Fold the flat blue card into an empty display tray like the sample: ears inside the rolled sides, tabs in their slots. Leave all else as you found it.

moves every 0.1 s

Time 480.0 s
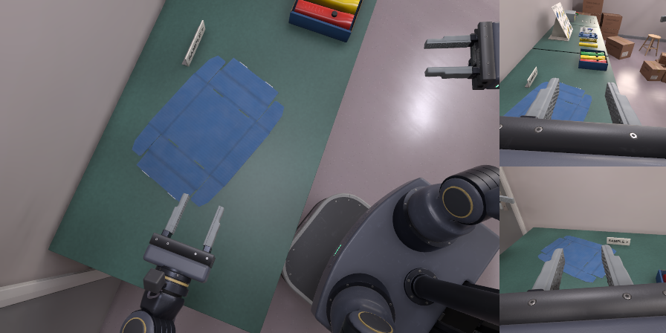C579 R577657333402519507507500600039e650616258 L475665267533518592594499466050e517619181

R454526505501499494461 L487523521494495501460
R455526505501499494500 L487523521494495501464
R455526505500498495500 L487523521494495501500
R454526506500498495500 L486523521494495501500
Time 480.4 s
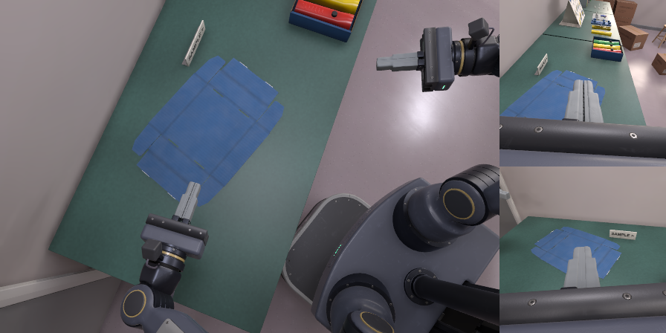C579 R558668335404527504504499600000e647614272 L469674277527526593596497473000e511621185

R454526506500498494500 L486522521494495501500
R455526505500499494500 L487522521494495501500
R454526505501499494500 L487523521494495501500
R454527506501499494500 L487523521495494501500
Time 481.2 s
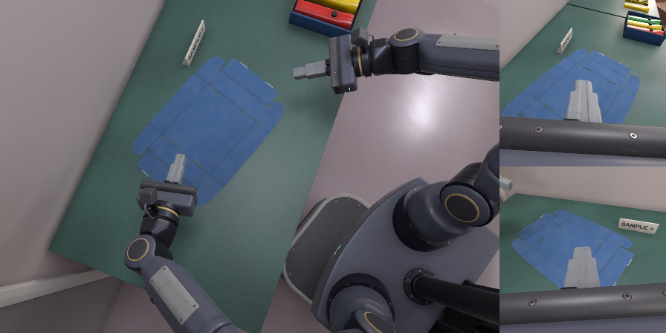C579 R519690340409542499499499600000e626618308 L458694295513542590599497487000e501628199

R454526505501498494500 L487523520494495501500
R453526506500498494500 L487523521494495501500
R454526506500499495500 L487523521494495501500
R453526506500499495500 L486523521494495501500
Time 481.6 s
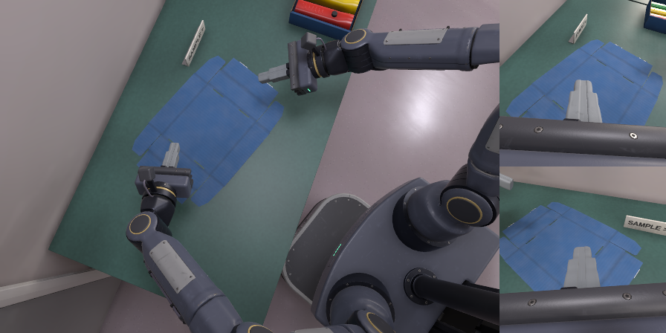C579 R500701343413550497496499600000e609625320 L452704304507550587600497494000e497633207

R453525506501499495500 L486523521494495501500
R454525506501499494500 L487522520495495501500
R455525506500498494500 L488522520495495501500
R455525505500498494500 L487522520494495501500
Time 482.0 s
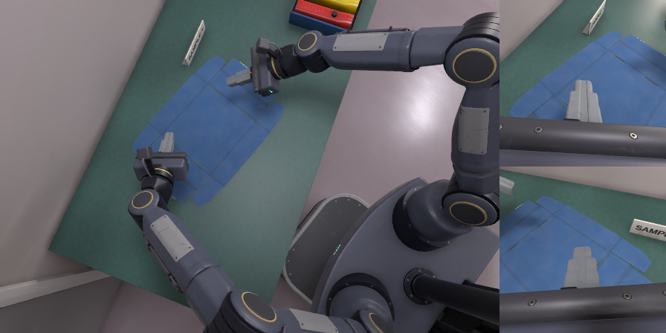C579 R481712345418557495493500600000e588633322 L447713313501556583600498501000e494639218

R460523505501498495500 L488520519494495501500
R467519504501499495500 L491516516494495501500
R476513504500499496500 L493511511495495501500
R481509501500499496500 L495508508496496501500
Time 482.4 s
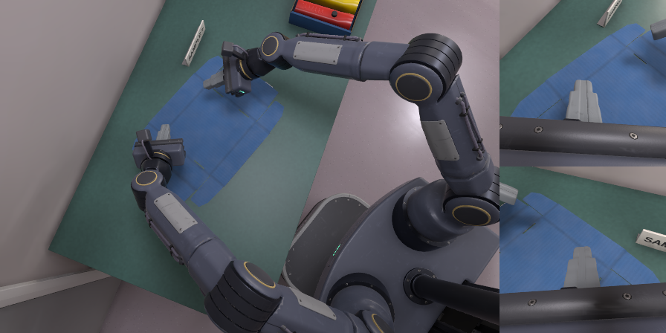C579 R466721347422563493491500600000e571643319 L442721320495563577600499508000e495643228

R491505501 L497505504
hold
R501499500
hold
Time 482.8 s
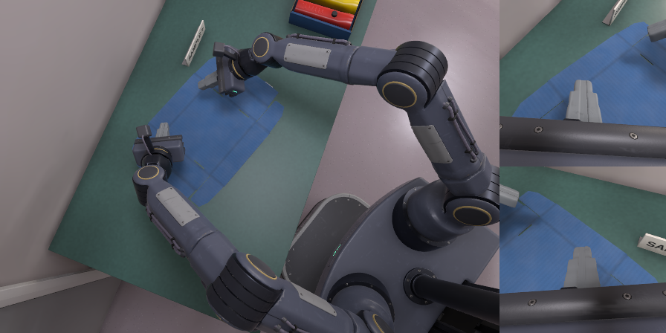C579 R464722348424564493490500600000e567645318 L441722321493564576600500510000e495644230

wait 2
L502499499
R502498500
hold
L501499499
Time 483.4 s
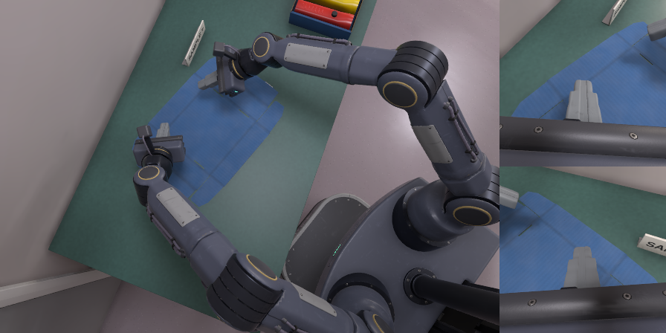C579 R464722348424564493490500600000e568645318 L442722321493564576600500510000e495644229

hold
R501499499
R495502505500502500500 L495501505500498500500
R486507515500505500500 L485506515500496500500
R476513525500508501500 L475513524500493500500
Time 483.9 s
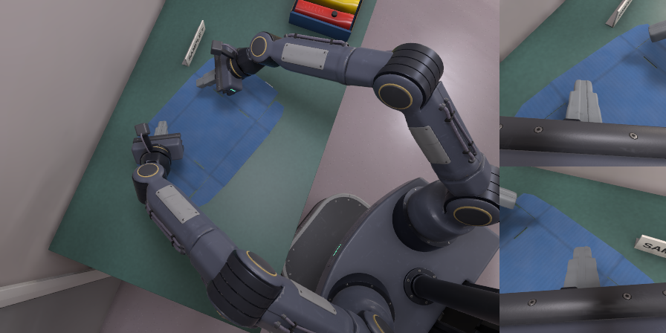C579 R461723351424564495493500600000e565647318 L439723323491564576599500512000e495647232

R470517533500511501500 L468517530501489501500
R472521532500513501500 L468521529501487501500
R477526525501514501500 L475526524501487501500
R486527517501513501500 L484528515501488501500
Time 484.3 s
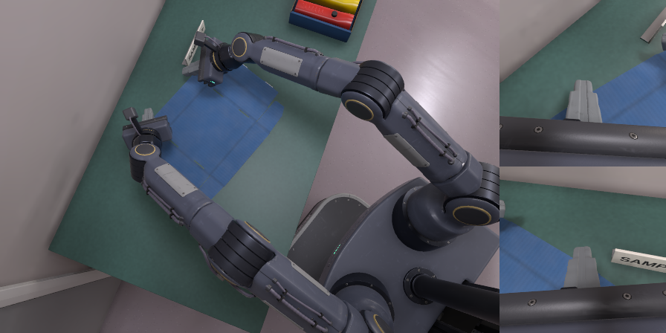C579 R450732363423564507510500600000e555662317 L427732335479564574596500527000e493661244

R494524509501511501500 L492524507501489500500
R499517504500508501500 L497517501501493500500
R501512500500504501500 L500512499
R502507498 L501507497
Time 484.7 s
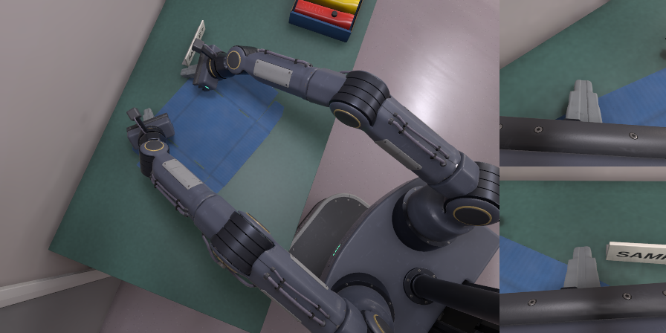C579 R448740365424563516521500598000e551668316 L424740337471563572593500537000e493667247

R505502497 L505502496
R508501494 L508501494
R510501492500498499500 L510501493499501500500
R512501491500497499500 L512501491499503500500
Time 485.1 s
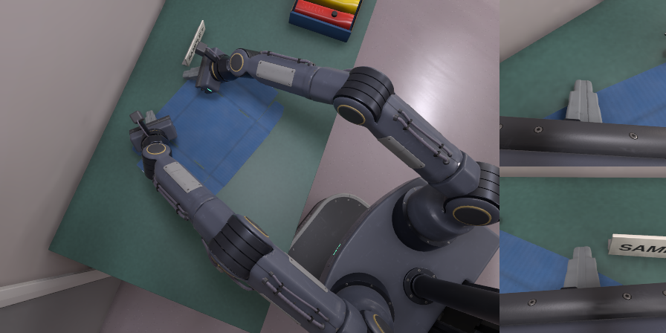C579 R450741364423562516520500598000e553665317 L426741335471563572593500537000e493665245

R515501489499496498500 L515501488499504499500
R518502486499495498500 L519502485498505499500
R522502483500494498500 L522502482498506499500
R525502480500493498500 L525502481498507499500
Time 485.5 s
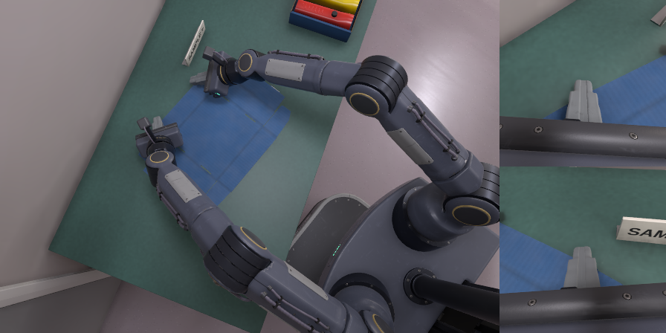C579 R456740359423563511515500599000e559660320 L432740330476564573595501531000e491659240

R528502477499492497500 L528502479498508499500
R528502476499491497500 L529502478497509499500
R528502476500491497500 L530502478497509499500
R527502477500492497500 L529502478497508499500
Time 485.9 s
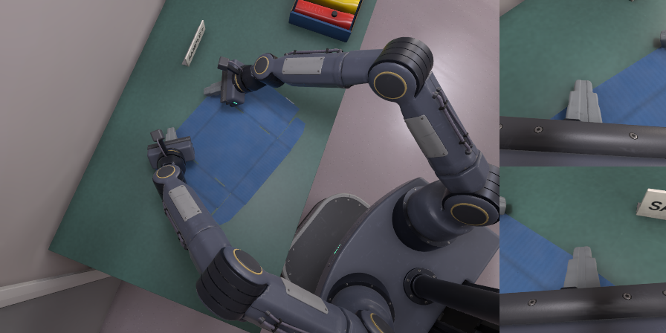C579 R466740350425566503503500600000e568652325 L443740322484566574598501521000e490652230

R526502479500493498500 L527502480498507499500
R523502481499493498500 L523503481498507499500
R520502484499494498500 L519503485498506499500
R515502486499495498500 L515503489498504500500
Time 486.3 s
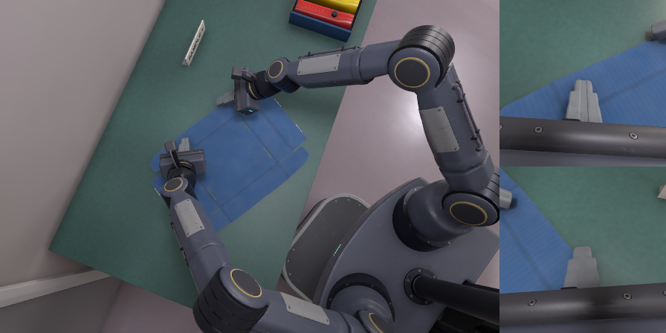C579 R475740343426567496495500600000e575649328 L452740315491567573599500511000e489648223

R511502489 L511503491499503500500
R507502492500498499500 L507503494
L503503496
hold
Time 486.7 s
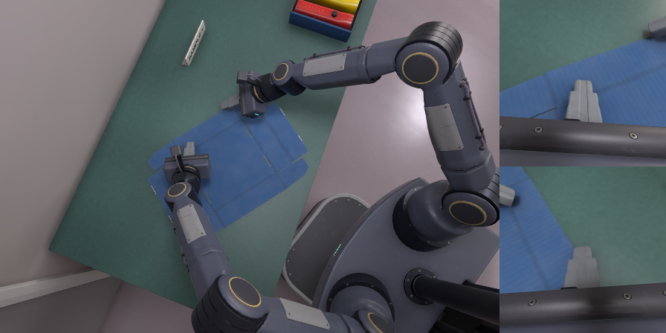C579 R478741340426567495492499600000e577647329 L455740313493567574600500509000e489647221

R502502498499499499500
hold
hold
hold
